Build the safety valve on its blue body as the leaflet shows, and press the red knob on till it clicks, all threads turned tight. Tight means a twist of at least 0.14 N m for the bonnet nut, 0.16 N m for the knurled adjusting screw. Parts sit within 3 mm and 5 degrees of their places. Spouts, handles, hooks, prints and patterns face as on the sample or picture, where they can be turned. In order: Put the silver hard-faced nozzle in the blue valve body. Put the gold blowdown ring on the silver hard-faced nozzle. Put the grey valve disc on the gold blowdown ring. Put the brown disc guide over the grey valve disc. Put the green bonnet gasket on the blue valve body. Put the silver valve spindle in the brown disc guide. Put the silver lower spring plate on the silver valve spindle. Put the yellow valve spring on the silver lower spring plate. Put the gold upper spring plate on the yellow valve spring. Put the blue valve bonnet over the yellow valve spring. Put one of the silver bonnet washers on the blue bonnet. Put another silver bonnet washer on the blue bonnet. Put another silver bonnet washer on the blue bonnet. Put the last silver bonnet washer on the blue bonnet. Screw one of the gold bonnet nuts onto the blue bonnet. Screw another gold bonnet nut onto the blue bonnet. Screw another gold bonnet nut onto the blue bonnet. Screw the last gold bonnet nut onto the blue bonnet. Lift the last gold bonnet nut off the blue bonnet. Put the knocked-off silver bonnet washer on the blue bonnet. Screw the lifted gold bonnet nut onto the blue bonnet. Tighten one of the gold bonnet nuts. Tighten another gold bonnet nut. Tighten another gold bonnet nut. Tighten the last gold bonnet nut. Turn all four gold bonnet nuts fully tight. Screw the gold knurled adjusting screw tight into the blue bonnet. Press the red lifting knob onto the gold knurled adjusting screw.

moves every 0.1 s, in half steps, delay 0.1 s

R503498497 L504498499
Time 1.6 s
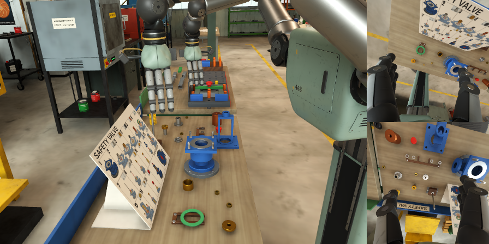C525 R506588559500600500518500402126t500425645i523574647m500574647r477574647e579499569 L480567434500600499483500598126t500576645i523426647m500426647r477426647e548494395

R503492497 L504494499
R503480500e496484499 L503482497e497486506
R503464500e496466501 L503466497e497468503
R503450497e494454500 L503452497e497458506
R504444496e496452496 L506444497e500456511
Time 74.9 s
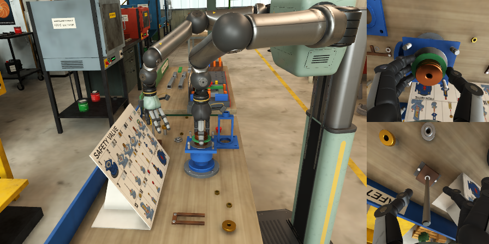C525 R457637545500600500557500418064t500458645i523602629m500540647r477601631e513530581 L512631498500600503491503400071t500547645i523466646m500458646r477465646e530526433

L503510500
L503510500e497500506
L503506500e498500507
hold
hold
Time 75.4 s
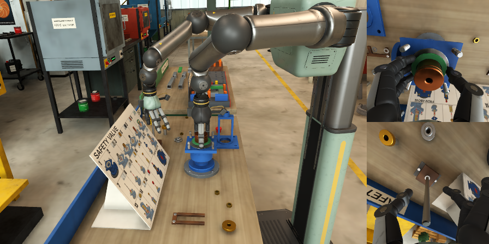C525 R457637545500600500557500418064t500458645i523602629m500540647r477601631e513530581 L512634498500600503491503400071t500547645i523466646m500458646r477465646e530527434

hold
hold
Lt500490500i500502501m500505501r500503500
Lt500497502i500490502m500495503r500486503
Lt500515503i500462500m500482503r500457497
L501500501t500526501i500446491m500477501r500443488
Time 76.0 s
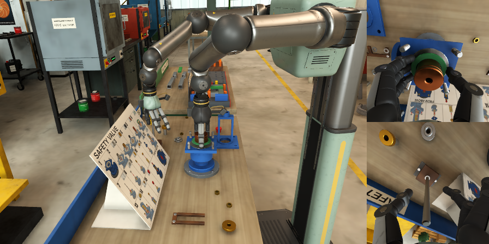C525 R457637545500600500557500418064t500458645i523602629m500540647r477601631e513530582 L512634498500600503491503400073t500547645i523464648m500456648r477462648e530527434

Lt500527499i500451485m500475498r500449481
Lt500516498i500466482m500483497r500475487
Lt500509498i500484489r500488491
L501498499500500500500t500506498i500489492r500494495
Lt500504498i500496497r500495496
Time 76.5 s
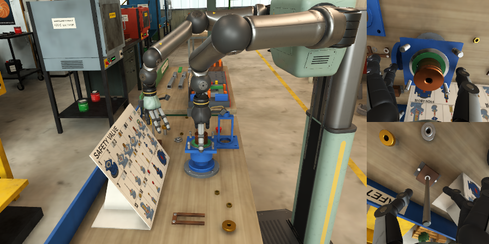C525 R457637545500600500557500418064t500458645i523602629m500540647r477601631e513530582 L512634499500600503491503400126t500573646i523403633m500427647r477403633e530527434

Rt500503500m500496500r500502498 L503486500t500498499i500497498m500503500
Rt500505500m500495500 L503470497t500493500m500507500
Rm500495500 L506446486500504500500t500490500m500510500
R503498503499500499500t500505500m500495500r500502498 L509426469500510500500t500489500m500510500
Rt500505500m500495500 L515424441500514500500t500490499m500510499
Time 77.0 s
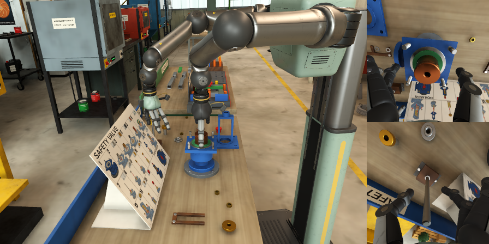C525 R457637545500600500557500418057t500461645i523602629m500536647r477601631e513530582 L512628497500600502490502401118t500569646i523397629m500433647r477398629e531524432

Rt500505500m500495500 L520442411500518500500t500492499m500510499e549456422
Rt500505500m500495500 L525468387499522499500t500494500m500510500e561472411
R504498499497500500500t500505500m500494500 L527496379499526499500t500494500m500511500e568492412
R503500500t500505500m500494500 L527520379497528500500t500493500m500511500e572508414
R501498501499500499500t500505500m500494500 L527532382499528501500t500492500m500510500e575518422
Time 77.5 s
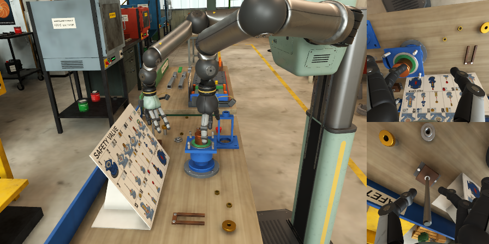C525 R457637545501600499557498418044t500468645i523602629m500529647r477600631e513530582 L517616473500600502472502404091t500558645i523397629m500449647r477398629e545514410

Rt500505500m500494500 L526540386499530501500t500492500m500505500e573520432
R503500503t500505500m500494500 L526548389497530500500t500491500m500503500e566524447
R501498504497500500500t500505500m500494500 L524554390497530500500t500491500e569540450
Rt500505500m500494500 L524560393499528501500t500500499m500506500e569546456
Rt500505500m500494500 L524564399499526501500t500492499i500503502m500520497r500504503e564546463
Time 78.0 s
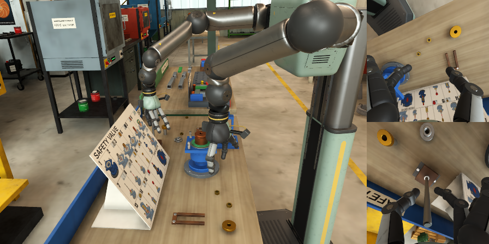C525 R457637545502600497557497418028t500474645i523602629m500520647r477600631e513531582 L522628441501600501447501415072t500547645i523397629m500458647r477398629e566521391

R504500501499500499500t500505500m500494500 L524572399499524501500t500501500i500501500m500499500r500499500e556546474
Rt500505500m500494500 L520576411499520501500t500498500i500499499m500495500
Rt500505500m500494500 L515574432499516501500t500497500m500492501
R501498504t500505500m500494500 L511564456499510501500t500498500m500496500e506532500
Rt500505500m500494500 L509550478e500532503
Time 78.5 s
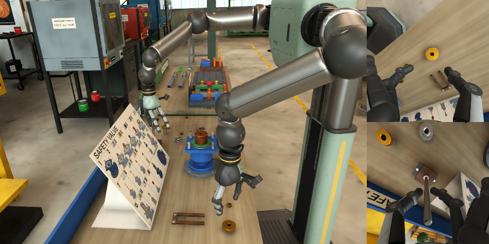C525 R457637545503600496557496418013t500481645i523602629m500512647r477600631e513531583 L527648416500600501431501428065t500544645i523397629m500461646r477397629e579532385

Rt500505500m500494499 L504528493499502501500
Rt500504499m500492497r500502498 L501510501
Rt500513494i500498502m500478488r500499500
Rt500522489i500496504m500467478r500497503
Rt500525486i500494505m500464474r500495504
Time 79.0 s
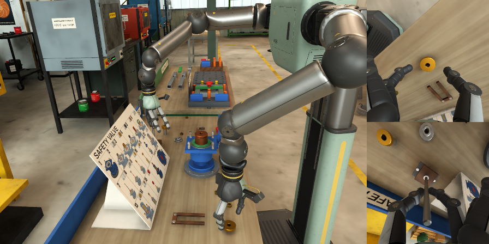C525 R457637545503600496557495418005t500485645i523602629m500507647r477599632e513531582 L528656412500600500429500429066t500543645i523397629m500460646r477397629e579536385

R503494503i500494505m500464475r500495504
R503486503i500494505r500494504
R503476503i500493505r500495504
R503468503i500493505r500496503
R503464503i500493504r500495503
